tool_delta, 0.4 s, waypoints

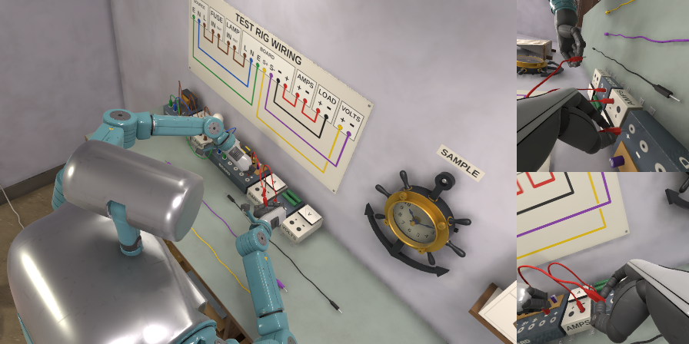R 155 1009 792, -25 50 83, 96 0 29, 1, tips 17 35 106, 19 56 108, 6 45 65. L 104 1037 961, 42 83 37, -66 0 75, 0, tips 16 -36 124, 16 -57 126, 7 -45 63. Base. Camera 1136, 10 73 67, 99 -13 0

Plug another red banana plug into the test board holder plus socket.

R500500500500500500499t500503499i500497498m500500500 L506501507503499498500t501487495i502513495m500500500
